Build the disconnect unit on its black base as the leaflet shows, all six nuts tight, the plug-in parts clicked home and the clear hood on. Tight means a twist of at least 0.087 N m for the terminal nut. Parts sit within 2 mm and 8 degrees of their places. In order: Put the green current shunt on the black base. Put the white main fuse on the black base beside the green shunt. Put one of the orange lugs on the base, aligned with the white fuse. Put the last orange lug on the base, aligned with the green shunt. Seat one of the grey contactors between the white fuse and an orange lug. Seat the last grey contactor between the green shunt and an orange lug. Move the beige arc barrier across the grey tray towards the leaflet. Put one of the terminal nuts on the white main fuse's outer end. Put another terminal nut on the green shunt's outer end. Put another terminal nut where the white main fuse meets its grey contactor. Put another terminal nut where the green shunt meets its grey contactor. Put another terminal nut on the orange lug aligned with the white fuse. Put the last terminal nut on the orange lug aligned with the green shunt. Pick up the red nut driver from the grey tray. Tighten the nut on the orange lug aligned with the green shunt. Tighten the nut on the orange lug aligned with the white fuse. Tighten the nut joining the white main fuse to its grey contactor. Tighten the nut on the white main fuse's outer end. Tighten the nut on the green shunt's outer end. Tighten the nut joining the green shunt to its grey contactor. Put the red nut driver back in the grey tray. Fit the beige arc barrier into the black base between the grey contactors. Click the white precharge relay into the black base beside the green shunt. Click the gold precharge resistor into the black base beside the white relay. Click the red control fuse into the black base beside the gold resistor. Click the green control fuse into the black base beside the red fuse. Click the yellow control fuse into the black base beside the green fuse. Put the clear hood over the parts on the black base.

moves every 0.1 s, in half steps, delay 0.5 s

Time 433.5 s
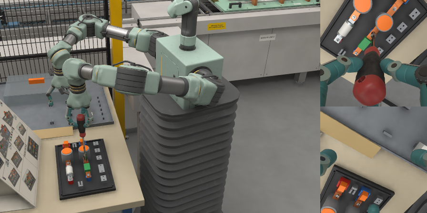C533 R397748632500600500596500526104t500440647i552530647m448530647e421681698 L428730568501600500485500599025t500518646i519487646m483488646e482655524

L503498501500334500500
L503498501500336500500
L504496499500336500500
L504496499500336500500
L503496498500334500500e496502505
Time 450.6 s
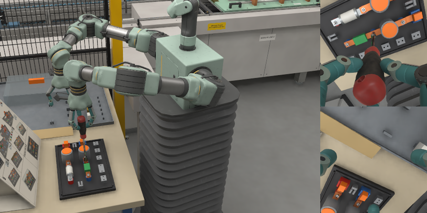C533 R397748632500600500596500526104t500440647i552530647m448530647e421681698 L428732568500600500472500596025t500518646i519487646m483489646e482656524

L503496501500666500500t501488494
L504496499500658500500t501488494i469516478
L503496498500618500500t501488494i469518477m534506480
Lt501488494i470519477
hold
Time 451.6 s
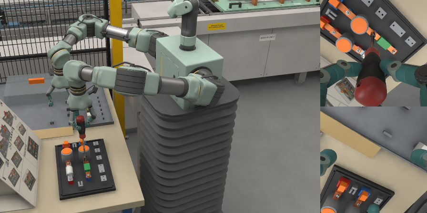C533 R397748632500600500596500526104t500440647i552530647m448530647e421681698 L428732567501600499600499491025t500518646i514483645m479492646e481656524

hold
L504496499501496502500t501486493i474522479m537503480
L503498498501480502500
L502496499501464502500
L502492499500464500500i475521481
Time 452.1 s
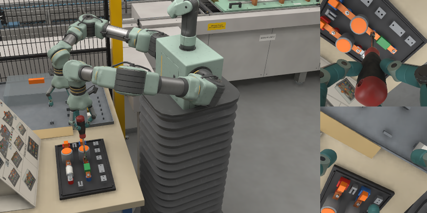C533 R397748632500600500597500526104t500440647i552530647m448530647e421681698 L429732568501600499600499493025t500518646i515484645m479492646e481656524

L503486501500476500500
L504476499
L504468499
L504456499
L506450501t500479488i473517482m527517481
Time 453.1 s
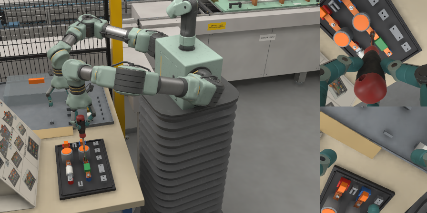C533 R397748632500600500596500526104t500440647i552530647m448530647e421681699 L428727567500600500599500512025t500518646i522490646m485488645e483653525

hold
L504480499
L506456501
L523438494508496504500m527515482
Rt500502500 L550438485519494511500
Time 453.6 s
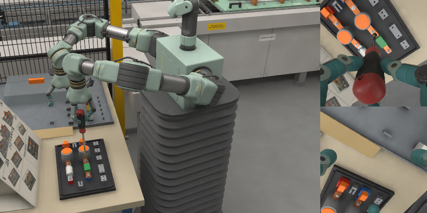C533 R397748632500600500597500526104t500440647i552530647m448530647e421681698 L428725567501600500599499512024t500518646i520488646m483490646e483652525

R514492488493498497500t500511500i493496500m508495500 L577454475532490515500
R529486471484494494500t500513500i490494500m510494500 L596472467539490519500
R552476448472490490500t500510500i490494500m510494500 L602488465542488520500
R571468430460484484500i490494500m510494500 L606500467542490520500
R584464417451482480500t500502500i490494500m510494500 L598512473541490518500
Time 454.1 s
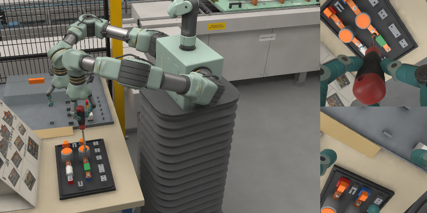C533 R397748632500600500596500526103t500441647i552530647m448530647e421681698 L430718567499600502599501513024t500518646i520488646m483490646e487649522

R591460410443480480500t500508500i490494500m510494500 L584522478536492514500
R595460408440480482500t500512500i490494500m510494500 L559524484527494511500
R595458405438480484500t500512500i495497500m505497500 L535516491
R597460404437480485500t500506500i495497500m505497500
R597460404437482485500t500502499i497498499m503499499
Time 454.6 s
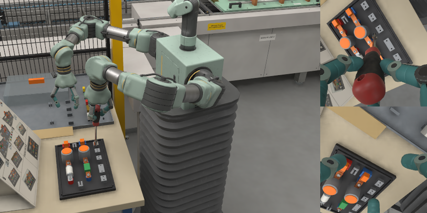C533 R407744622508598482594498533074t500453647i538522647m462522647e421685701 L449716562485595528597509521024t500518646i520488646m483490646e509657497

R598460403435482486500t500505498i491495497m508495497
R598460403435484486500t500502500i499500500m501500500e500572483 Lm527514482
R597462404436486487500e500572478
R595464408438488491500
R582468421447490492500
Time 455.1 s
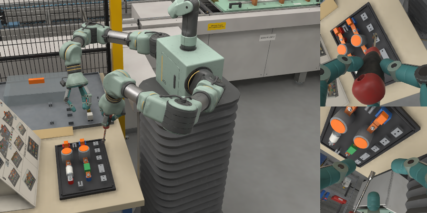C533 R423737604521584450589503545051t500466647i529517647m471517647e422693703 L456719560479590538596511525024t500518645i520488646m483490646e519664489

R567474435455492494500i501500500m499500500 L503498501
R546480457469496497500
R528488477482498498500
hold
hold
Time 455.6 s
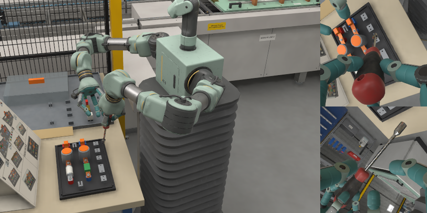C533 R444729583534552422585518550047t500468647i527516647m473516647e422708698 L456719560480590539596511525024t500518645i520488646m483490646e519664489

Li470514481m527513482
hold
hold
hold
R501498502
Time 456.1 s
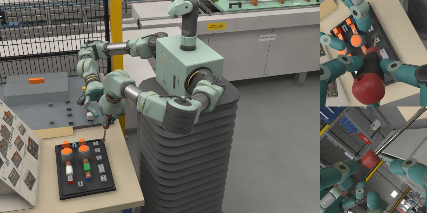C533 R449726577537540416584523548048t500468647i527516647m472516647e422714696 L456719560480590538596511525024t500518645i520488646m483490646e519664489

L501496502
Lt500481490m528514482
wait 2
R510506486499500498500
R516514470501500497500
R521520457
R522520454501500497500 L503498501
R521518457
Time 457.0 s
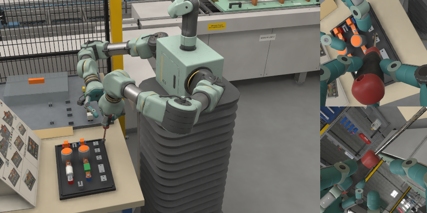C533 R449726577537540416584523548048t500468647i527516647m472516647e422714696 L456719560480590538596511525024t500517645i520488646m483489646e519664489

R520516462
R517510474
R510504486 Li469515480m528513482
hold
hold
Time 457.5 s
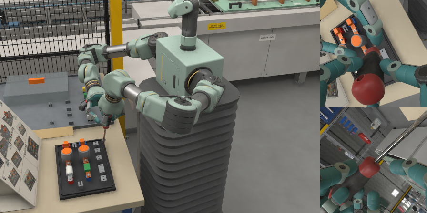C533 R452729571538540416585522549048t500468647i527516647m472516647e421717690 L456719560479590538596511525024t500517645i520488646m483489646e519664489

hold
Rt500509500i493496500m507496500
Rt500512500i489494500m510494500
Rt500511500m510494500
Rt500504497i495497497m505497497
Rt500510494i489493492m512493492
Rt500516491i483489488m518489488
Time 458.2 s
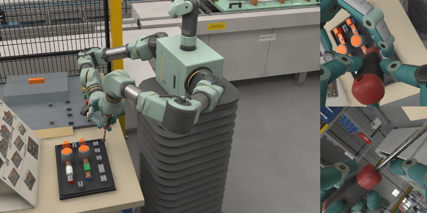C533 R454731567538540416585522549047t500468647i527516647m472516647e421719685 L456719560479590538596511525024t500517645i520488646m483489646e519664489

Rt500518491i484489490m518489489
Rt500520490i483488490m517488489 Lt500482491m529512482
Ri484488490
Rm516487490
Rt500520490
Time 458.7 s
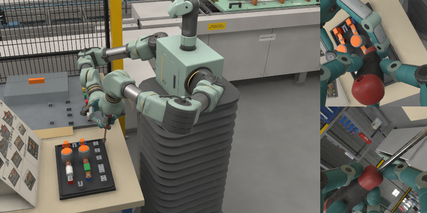C533 R454731567538540416585522548025t500477646i515510644m484511644e421719684 L456719560480590539596511525024t500517645i519487646m483489646e519664489

hold
Rt500517492i489489493m512488492 Lt500486493i476512486m523510487
Rt500513494i493491496m507490495 Lt500495498i491504497m509503497
Lt500501500i501500500m499500500
Rt500514494i493491495 Lt500502500i502499500m499499500
Rm507490495 Lt500503500i502499500m498499500
Lt500504500i503498500m497498500
Lt500509501i506497500m493496500
Rt500515493i494491496m506490495 Li506498500m494497500
Li503500500m496498500
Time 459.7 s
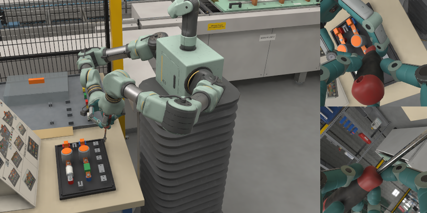C533 R454731567538540416585521548023t500477645i515509644m485509644e421719684 L456719560479590539596511525029t500519646i521486647m481489647e519664489

Lt500503500i500501500
L503494501
L509472492
L515446480500498500500
Rt500516492i495491495m505489495 L523420466502492496500
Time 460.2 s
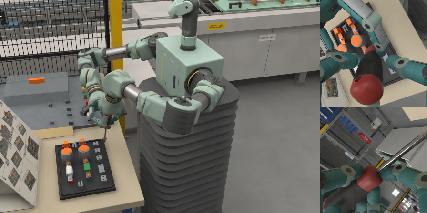C533 R454731567538540416585522549023t500476645i515509643m485509643e421719685 L456719560479590539596511525044t500528647i527484647m474485647e519664489

L530408456502482492500e551460497
L536426454505462482500e551464497
Rt500517492i496491497 L539452457507444474500
L540480463508430466500
R499500503501500502500t500518491i495490496m506488495 L538494467508422466500
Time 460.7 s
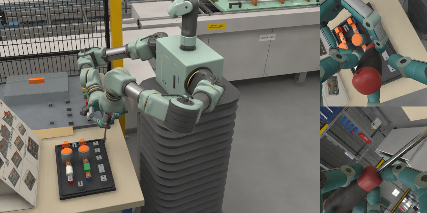C533 R454731567538540416585521548023t500476645i515509643m485509643e421719685 L457713557479590538596511526044t500530646i526485646m474485647e522662488

R485506517504496509500 L536502468507420464500
R464512536506492520500t500519490i494489495 L536504471507418467500
R439520560509484535500t500520490i493489495m507487494 L536504471507418467500
R422528577511480545500 L537504473507418467500e531496496
R408534589515474550500t500521489i493488494 L536504471506418469500e534494497
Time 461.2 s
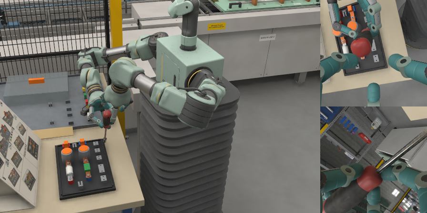C533 R454731567538540416585522548023t500476645i515509643m485509643e421719685 L464704549481591536584496554044t500530646i526485646m474485647e531657487

R402536595516470552500m508486493 L536506471506418469500
R399536597517468551500t500522489i492487494 L536506471504418471500
R400536596517466551500t500523488i491487493m510485492 L536508471504416471500
R399538594519464550500t500524487i489486492m511484491 L538508470504416471500
R399538594521460549500 L538508470504416473500
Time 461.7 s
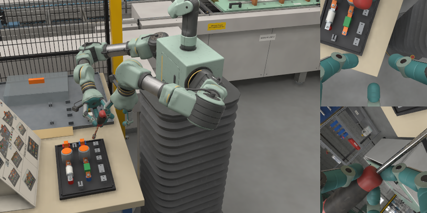C533 R444736575536551422576534556023t500477645i515509643m485509643e421714690 L470705543484594531540478589044t500530646i526485646m474485647e538657486

R398538595522458548500t500523488i490486492 L538506470502416474500
R398538595521456546500 L536506471502416474500e529502497
R399538597522456543500 L536506471503414476500e526502499
R400538596522454540500 L536506471502414477500e528502498
R400538596524454539500 L536506471500414478500e527506497
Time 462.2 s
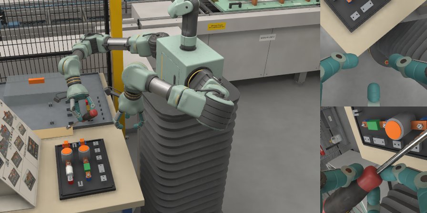C533 R422745596530572438543548576022t500477645i514509643m485509643e422704701 L478707536487596525476472593044t500530646i526485646m474485647e546657485

R399538594525452537500 L538506470500414478500e527506497
R399538594525450534500i491485493m510484492 L538508470500414478500e527508497
R399538594526450531500 L538508470501414480500
R399538594527448530500 L536508471499414481500
R399540594528448527500 L536506471498414482500
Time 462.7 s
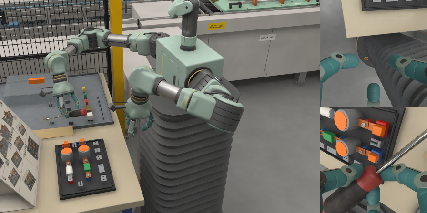C533 R401754615523588458505543590022t500477645i514509643m485509643e422698702 L485709530490597520425479563044t500530646i526485647m474485647e552658484

R401542593531446525500 L536506471496414483500
R403546592531448520500 L538506470497414485500
R410558585529452519500t500522488i492485492m509483492 L538506470497412485500
R421568572524458515500 L538508470498412487500e526516499
R447576550517470510500 L538508470497412488500e527512501
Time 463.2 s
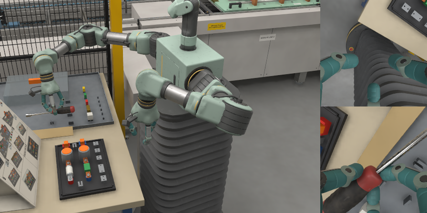C533 R383761633515596478470526592022t500477645i514508644m485508643e420694699 L491711524492598516402490516044t500530646i526485646m474485647e557660483

R473574528i493485493m508484492 L536506471495412489500
R492552513505492504500 L536506471495412489500
R501528504 L536506471495412489500
L538506470493412490500
L538506470494414492500
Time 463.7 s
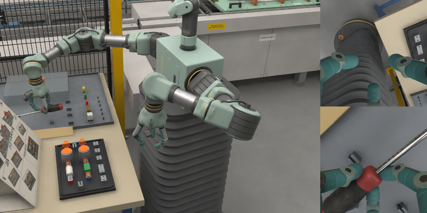C533 R363774651506600501438503578022t500476645i514508643m485508643e417697687 L498713517495599510412500452044t500530646i526485646m474485647e565665483

L538506470493414493500
Ri494485494 L534506472494418494500
L525504480495440496500
L515502490496464498500
hold
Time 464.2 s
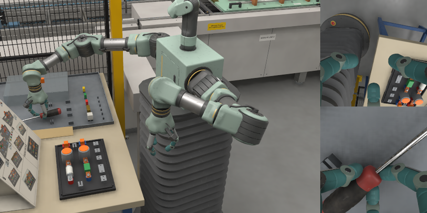C533 R361781652505600503435501576022t500476645i514508643m485508643e417701685 L505714511498600504455503411044t500530646i526485647m474485647e571669483

hold
hold
hold
hold
hold
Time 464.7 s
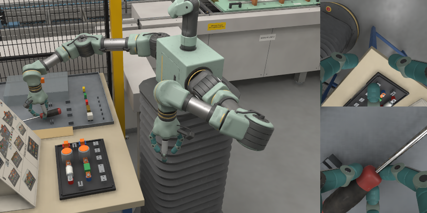C533 R362781652505600503435501576022t500476645i514507644m485508643e417701685 L510715507500600501492501400044t500530646i526485646m474485647e574673483

R503494501
hold
Ri494485493m507485493
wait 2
R504498502
R504502502
R504508502
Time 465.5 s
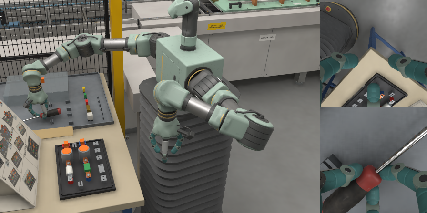C533 R361781652505600503435501576022t500476645i514507644m485508643e417701685 L510716507500600500492500400044t500530646i526485646m474485647e574673483

R501510502
R503512501
R503510501498502501500
R503512501
R503510501
R503510501
R503504501t500524487
R503496501
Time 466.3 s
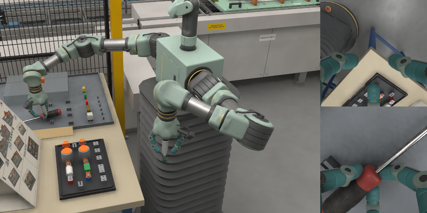C533 R361783652505600503435501576022t500476645i514507644m485508643e417702684 L510715507500600500492500400044t500530646i526485646m474485647e574673483

hold
hold
hold
hold
hold
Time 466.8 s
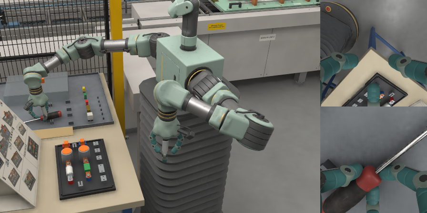C533 R361785652504600503436501577022t500476645i514507643m485508643e417703684 L510715507500600500492500400044t500530646i526485646m474485647e574673483

Rt500516492i495493496m506493496
Rt500504498i499498499m501498499
Rt500499500i501500500m499500500
Rt500498500i502500500m498500500
R504498502t500497500i503501500m497501500
hold
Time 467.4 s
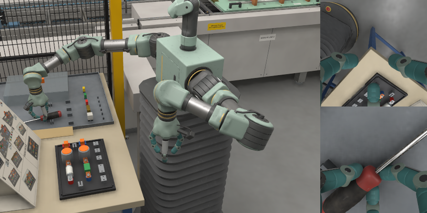C533 R361785652504600503436501577022t500476645i514507643m485508643e417703684 L510716507500600500492500400044t500530646i526485646m474485647e574673483

hold
hold
R503492501i505502501m497502501
R503478501t500500501i506504502m495503502
R503462501i506504502m494504502
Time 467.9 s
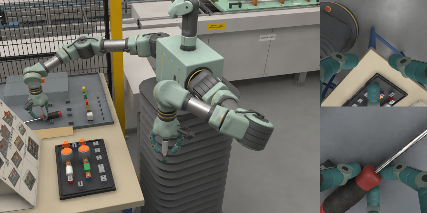C533 R361785652504600503436501577029t500472645i517509644m482509643e417703684 L510716507500600500492500400044t500530646i526485646m474485647e574673483

R502454503t500499501i505504502m495503502
R502456503m497502501
R502470503m498502501
R503484501
hold
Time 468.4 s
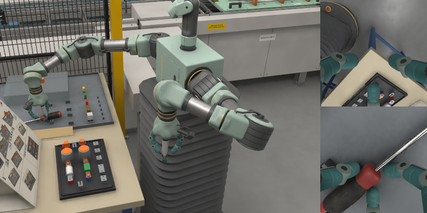C533 R362783652504600503436501577037t500471646i522512645m477512645e417702685 L510716507500600500492500400044t500530646i526485646m474485647e574673482

R503496501
hold
hold
Rt500495502i504502502m496502502
Rt500482504i517510504m484509504
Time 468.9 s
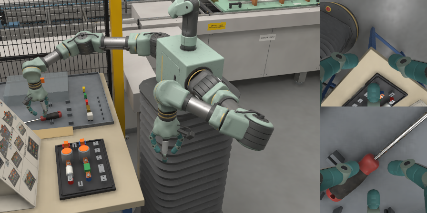C533 R361777652504600503436501577043t500471646i525515646m474515646e417698686 L510716507500600500492500400044t500530646i526485646m474485647e574673482

Rt500466504i530517503m471517503
Rt500456499i535520500m466520500
Rt500466496i531518496m469518496
hold
Rt500492498
hold
R503498501500498500500t500501500i499500500m501499500
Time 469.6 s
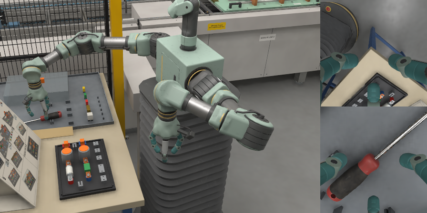C533 R362777652504600503436501577091t500445651i546526651m454526651e417698686 L510715507500600500492500400044t500530646i526485646m474485647e574673483

R514494486502480499500t500515500i491495500m509495500
R531492460506454498500t500513500i490494500m510494500
R552486431511424498500t500511499i491494499m509495499
R567484409514400496500t500506499i491495499m509495499
R576482398514386493500t500505500i490494500m510494500
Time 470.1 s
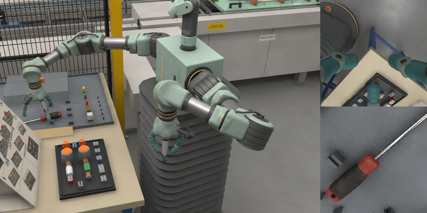C533 R362777652504600503436501577142t500418647i570541647m430540647e417698686 L510715507500600500492500400044t500530646i526485646m474485647e574673483

R580484393517380489500t500505500i489494500m511494500
R574494402515390487500t500505500i489494500m511494500
R564508416515404487500t500507500i490494500m511494500
R545512441511434491500t500508500i489494499m511494499
R527510468506462494500t500509500i490494497m509494497
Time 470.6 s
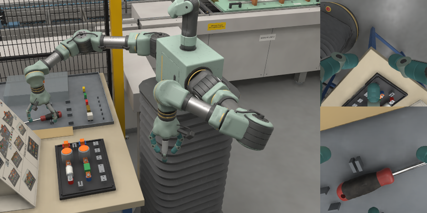C533 R369776642503599510411499546114t500434647i556532646m444532646e416696683 L510715507500600500492500400044t500530646i526485646m474485647e574673483

Rt500509500i496497500m504497499
Rt500509500i497498498m503498498
Rt500510497
Rt500503500i493496497m507496498
Rt500501500i499500499m500500499
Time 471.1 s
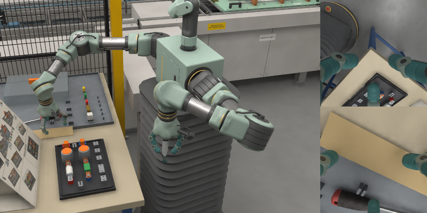C533 R382776624500598522402505479080t500446647i539522645m462522645e415691668 L510716507500600500492500400044t500530646i526485646m474485647e574673483

Rt500504499i497499499m503499499
R499498503t500513497i491495497m509495497
Rt500502499i501500500m499500500
R501500504t500498499i504502501m496502501
hold
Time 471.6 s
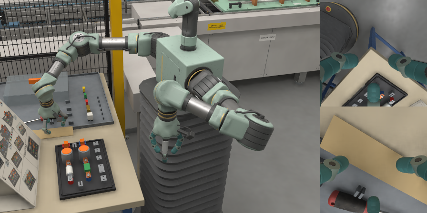C533 R382777624501598521403506477065t500455646i533519643m467519643e415691668 L510716507500600500492500400044t500530646i526485647m474485647e574673483

hold
Rt500500499
hold
R502502503
R503520505
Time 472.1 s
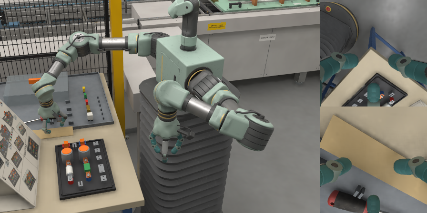C533 R382777624501598521403506477063t500459644i534519643m466519643e415692668 L510716507500600500492500400044t500530646i526485646m474485647e574673483

R504536507501500502500
R504546507
R503542505
R502536503
R501528502
hold
Rt500504498i495498493m505498493
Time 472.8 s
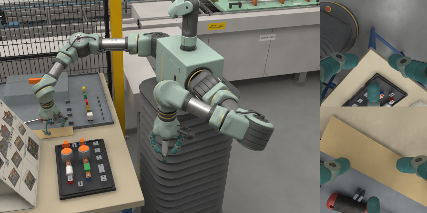C533 R382780624500598522403505477065t500459643i535520643m465520643e415694667 L510716507500600500492500400044t500530646i526485646m474485647e574673483

Rt500510493i490494489m510495489
Rt500512492i490495491m510495491
Ri497498495m503498495
Rt500506497i498499499m497502502
Rt500501503i497498499m501500500
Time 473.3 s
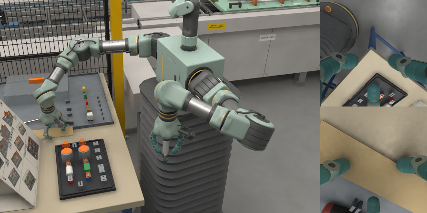C533 R382785624501597522403506478064t500460642i535520643m465520643e415697665 L510716507500600500492500400044t500530646i526485646m474485647e574673482

Rt500494507i494496497m505498498
Rt500495505i492495497m508495495
Rt500500499i489494497m512493495
Rt500501496i493496499m510495497
hold
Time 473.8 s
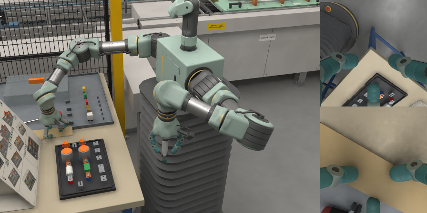C533 R382787624501597522403506478044t500473633i525515633m471516634e415698666 L510716507500600500492500400044t500530646i526485646m474485647e574673483

Rt500501500i508505503m498502501
R504498502i510505503m494504503
R502496503m492504503
Ri504502501m493504503
hold
